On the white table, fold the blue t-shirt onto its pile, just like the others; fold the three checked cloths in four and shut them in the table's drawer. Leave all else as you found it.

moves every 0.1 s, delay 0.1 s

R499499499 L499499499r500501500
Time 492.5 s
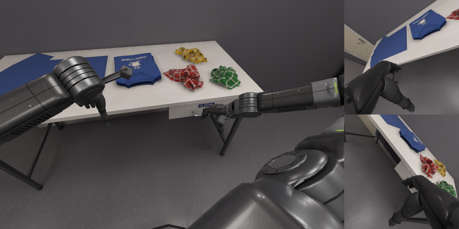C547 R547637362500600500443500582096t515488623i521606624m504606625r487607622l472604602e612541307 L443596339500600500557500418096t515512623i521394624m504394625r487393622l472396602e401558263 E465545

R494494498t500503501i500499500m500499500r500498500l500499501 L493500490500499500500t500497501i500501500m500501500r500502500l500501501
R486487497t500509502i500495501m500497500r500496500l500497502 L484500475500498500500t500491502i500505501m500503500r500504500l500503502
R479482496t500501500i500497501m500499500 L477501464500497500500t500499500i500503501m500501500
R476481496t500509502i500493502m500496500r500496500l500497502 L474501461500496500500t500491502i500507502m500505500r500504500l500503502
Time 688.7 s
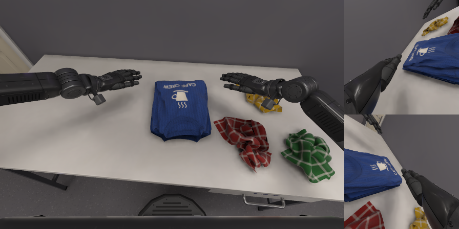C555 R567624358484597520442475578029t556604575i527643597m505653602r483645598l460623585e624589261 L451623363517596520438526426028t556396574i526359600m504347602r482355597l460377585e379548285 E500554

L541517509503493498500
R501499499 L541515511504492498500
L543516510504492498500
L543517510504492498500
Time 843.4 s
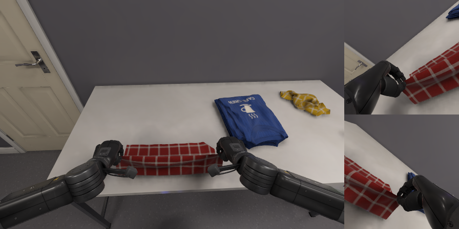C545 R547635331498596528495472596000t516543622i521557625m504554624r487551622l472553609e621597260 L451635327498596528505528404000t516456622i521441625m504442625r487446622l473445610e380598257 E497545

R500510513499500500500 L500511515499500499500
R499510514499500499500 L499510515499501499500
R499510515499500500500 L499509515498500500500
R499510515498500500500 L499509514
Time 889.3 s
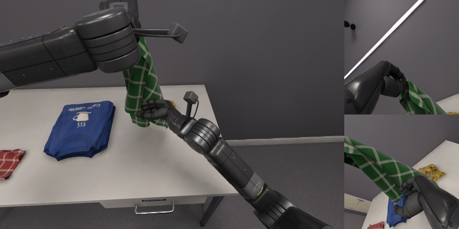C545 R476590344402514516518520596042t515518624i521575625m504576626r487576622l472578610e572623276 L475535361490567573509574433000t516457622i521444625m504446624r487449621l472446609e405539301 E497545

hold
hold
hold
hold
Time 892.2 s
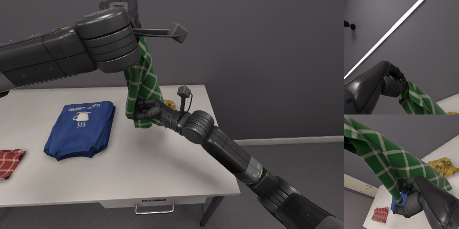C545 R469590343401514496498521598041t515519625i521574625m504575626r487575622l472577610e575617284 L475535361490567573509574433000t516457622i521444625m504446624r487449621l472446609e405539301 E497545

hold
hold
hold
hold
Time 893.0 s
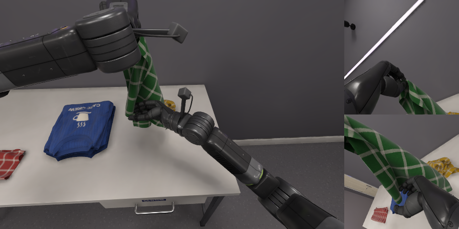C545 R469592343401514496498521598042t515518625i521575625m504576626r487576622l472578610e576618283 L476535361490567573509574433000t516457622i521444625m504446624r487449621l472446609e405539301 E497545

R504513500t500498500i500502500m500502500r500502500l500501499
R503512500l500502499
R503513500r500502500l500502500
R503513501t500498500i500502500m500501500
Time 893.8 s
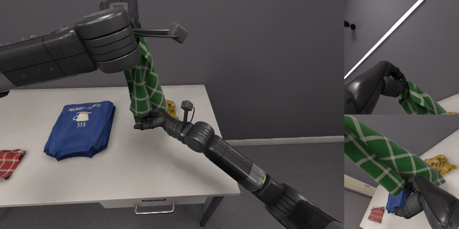C545 R472603344401514496498521598050t515515625i521579625m504579626r487579622l472582609e580619279 L475535361490567573509574433000t516457622i521444625m504446624r487449621l472446609e405539301 E497545

hold
hold
hold
hold
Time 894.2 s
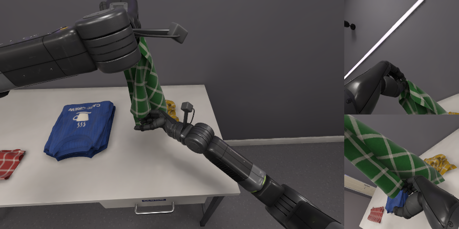C545 R472604344401514496499521598050t515514625i521579625m504579626r487579622l472582609e580619279 L475535361490567573509574433000t516457622i521444625m504446624r487449621l472446609e405539301 E497545

hold
hold
hold
hold
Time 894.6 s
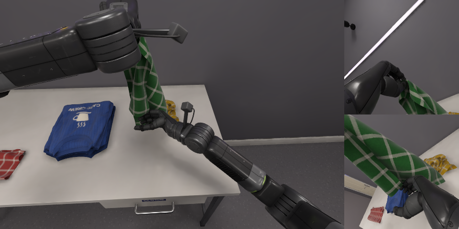C545 R472604344401514496499521598050t515514625i521579625m504579626r487579622l472582609e580619279 L475535361490567573509574433000t516457622i521444625m504446624r487449621l472446609e405539301 E497545

hold
hold
hold
hold
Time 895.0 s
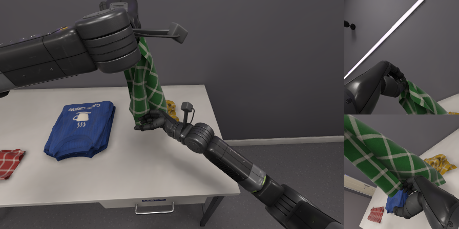C545 R472604344401514496498521598050t515514625i521579625m504579626r487579622l472582609e580619279 L475535361490567573509574433000t516457622i521444625m504446624r487449621l472446609e405539301 E497545

hold
hold
hold
hold
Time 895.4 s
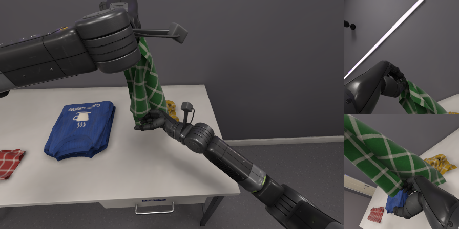C545 R472604344401514496498521598050t515514625i521579625m504579626r487579622l472582609e580619279 L475535361490567573509574433000t516457622i521444625m504446624r487449621l472446609e405539301 E497545

hold
hold
hold
hold
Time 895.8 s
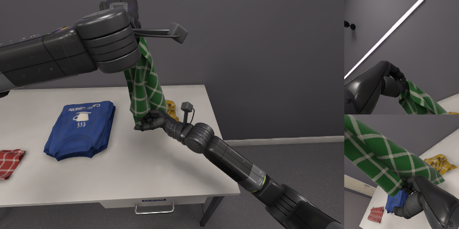C545 R472604344401514496498521598050t515514625i521579625m504579626r487579622l472582609e580619279 L475535361490567573509574433000t516457622i521444625m504446624r487449621l472446609e405539301 E497545

hold
hold
R505499498
R510498497
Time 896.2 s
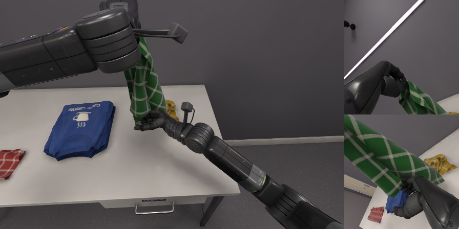C545 R472604344401514496498521598050t515514625i521579625m504579626r487579622l472582609e580619279 L475535361490567573509574433000t516457622i521444625m504446624r487449621l472446609e405539301 E497545

R512497497
R512497497
R511496497
R510495497
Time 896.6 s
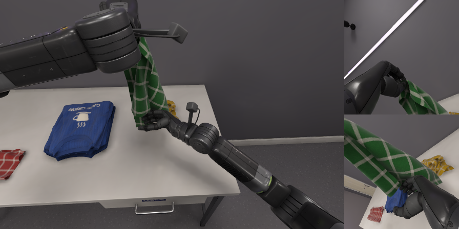C545 R476604344401514496499521598050t515514625i521579625m504579626r487579622l472582609e584619278 L475535361490567573509574433000t516457622i521444625m504446624r487449621l472446609e405539301 E497545

R508493497
R505492497
R503490498
R502488498
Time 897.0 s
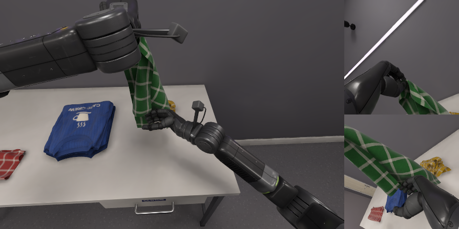C545 R479601343401514496499521598050t515514625i521579625m504579626r487579622l472582609e587618277 L475535361490567573509574433000t516457622i521444625m504446624r487449621l472446609e405539301 E497545

R501486498
R500486499
R500487499
R500487499
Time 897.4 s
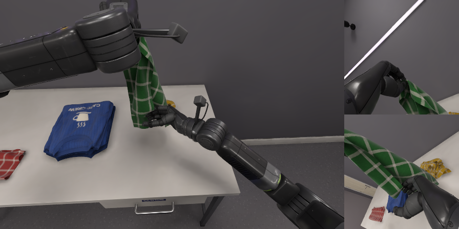C545 R480597343401514496499521598050t515514625i521579625m504579626r487579622l472582609e587616279 L475535361490567573509574433000t516457622i521444625m504446624r487449621l472446609e405539301 E497545

R500487499
R500487499
hold
R500496499
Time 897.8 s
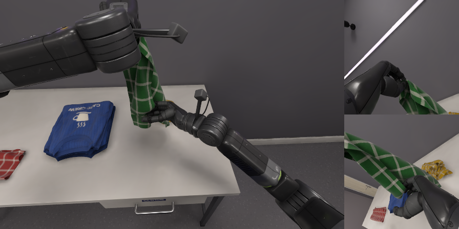C545 R480592343401514496498521598050t515514625i521579625m504579626r487579622l472582609e586615281 L475535361490567573509574433000t516457622i521444625m504446624r487449621l472446609e405539301 E497545

Re503497503
hold
hold
R500499498
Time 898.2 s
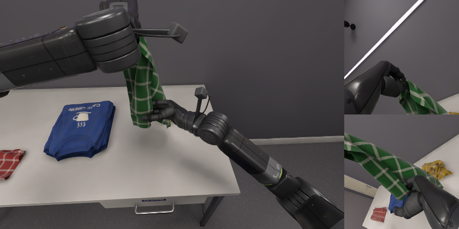C545 R480591343401514496499521598050t515514625i521579625m504579626r487579622l472582609e587614282 L475535361490567573509574433000t516457622i521444625m504446624r487449621l472446609e405539301 E497545

hold
hold
hold
hold
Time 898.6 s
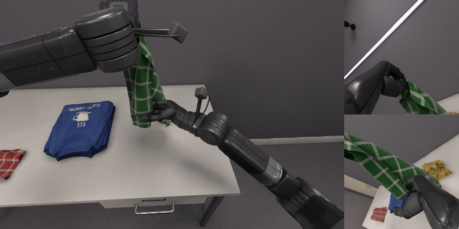C545 R480591342401514496499521598050t515514625i521579625m504579626r487579622l472582609e587614282 L475535361490567573509574433000t516457622i521444625m504446624r487449621l472446609e405539301 E497545

hold
hold
hold
hold
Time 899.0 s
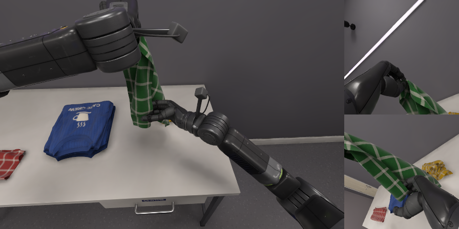C545 R480591342401514496498521598050t515514625i521579625m504579626r487579622l472582609e587614282 L475535361490567573509574433000t516457622i521444625m504446624r487449621l472446609e405539301 E497545

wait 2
Rt500502500i500499500m500499500r500496500l501496500
Rt501507499i500496500m500498500r500494500l501494500
R500498499t500502500i500499500m500499500r500497500l500497500
Rt500507499i500496500m500497500r500496500l500496500
Rt500501500i500498500r500499500l500499500
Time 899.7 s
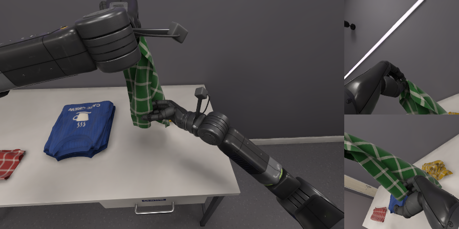C545 R480591342401514496499521598044t515518625i521577625m504578626r487575622l473577609e587614282 L475535361490567573509574433000t516457622i521444625m504446624r487449621l472446609e405539301 E497545

Rt500503500r500497500l500496500
R500498500t500507499i500496499m500497499r500496500l500496500
Rt500502500i500496500m500496500r500499500l500499500
Rt500504500i500497500m500498500r500497500l500497500
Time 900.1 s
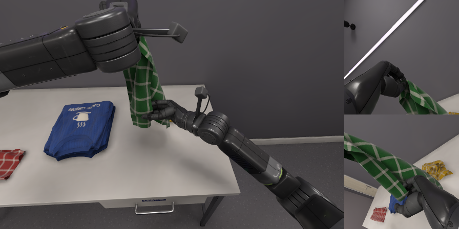C545 R480591343401514496498521598034t515524624i521573625m504574625r487571622l472573609e587614282 L475535361490567573509574433000t516457622i521444625m504446624r487449621l472446609e405539301 E497545

Rt500498500i500500501m500499500r500501500l500501500
Rt500499500i500499500r500497500l500497500
Rt500504499i500497499m500498499r500496500l500496500
R501498499t500500501i500497500m500499500r500499500l500499500
Rt500501500i500499500r500498500l500498500
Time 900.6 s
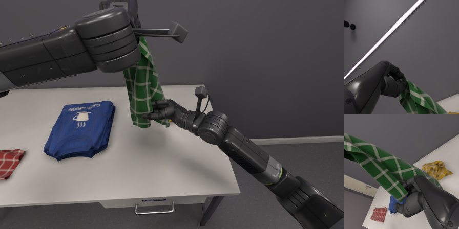C545 R480591343401514496498521598031t515525624i521570625m504572625r487568622l472570609e587614282 L475535361490567573509574433000t516457622i521444625m504446624r487449621l472446609e405539301 E497545

Rt500507499i500496500m500498500r500498500l500498500
Rt499500500i500499500m500497500r500501500l500501500
Rt500503500i500498500m500499500r500498500l500498500
Rt500499500m500499500r500499500l500499500
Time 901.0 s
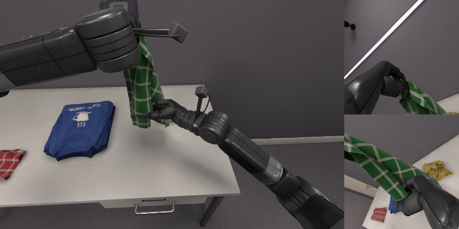C545 R480590343401514496498521598025t515528624i521567625m504569625r487567622l472569609e587614282 L475535361490567573509574433000t516457622i521444625m504446624r487449621l472446609e405539301 E497545

Rr500497500l500498500
Rt501506499i500496500m500498500r500497500l500497500
Rt500500501i500499500m500497500r500501500l500501500
Rt500504500i500498500m500499500r500498500l500498500
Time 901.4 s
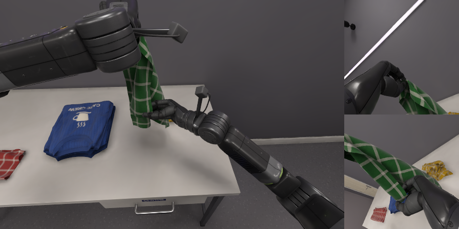C545 R480590343401514496498521598020t515531623i521564625m504568625r487564622l472566609e587614282 L475535361490567573509574433000t516457622i521444625m504446624r487449621l472446609e405539301 E497545

R500498499t500498501i500499500m500499500r500499500l500499500
Rt500499500i500500501m500501500r500498500l500498500
Rt500505499i500497499m500498500r500497500l501497500
Rt500501500i500499500m500499500r500501500l501500500
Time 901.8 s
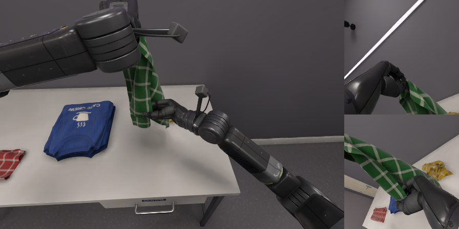C545 R480590343401514496499521598020t515530624i521564626m504567625r487563622l472565609e587614282 L475535361490567573509574433000t516457622i521444625m504446624r487449621l472446609e405539301 E497545

Rt500502500i500497500m500496500r500498500l500498500
R500498499m500496500
Ri500498500m500496500
Rt500503499i500498499m500501500r500496500l500496500
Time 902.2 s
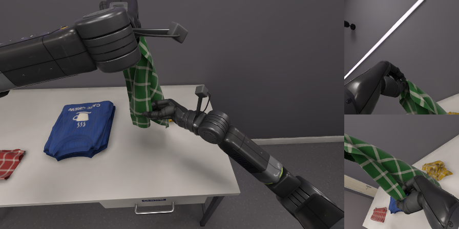C545 R480590343401514496498521598013t515533624i521561626m504562625r487560622l472562609e587614282 L475535361490567573509574433000t516457622i521444625m504446624r487449621l472446609e405539301 E497545

Rt501508498i500495499m500499500
Rt500499500i500499500m500500501r500499500l500499500
Rt500503500i500498500m500498500r500498500l500498500
Rt500508497i500495498m500496498r500498500
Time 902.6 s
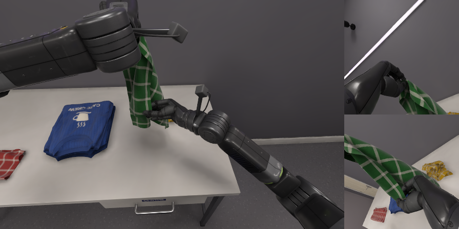C545 R480590343401514496498521598008t516536623i521558625m504562626r487558622l472560609e587614282 L475535361490567573509574433000t516457622i521444625m504446624r487449621l472446609e405539301 E497545

R500498499t501514495i500492497m500495498r500497500l500497500
Rt501511496m500496499
hold
hold
Rt501509497i499494498m500498499r500499500l501499500
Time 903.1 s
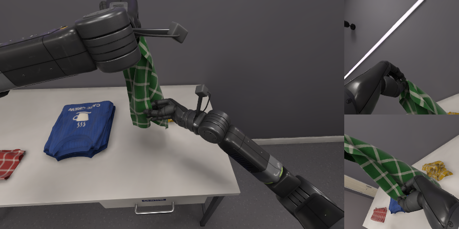C545 R480590343401514496498521598000t516543622i522555624m504557624r487555622l472556609e587614282 L475535361490567573509574433000t516457622i521444625m504446624r487449621l472446609e405539301 E497545

hold
Ri499493498r500499500
Rr500499500l500499500
hold
Rt501509496i499492497m500498500
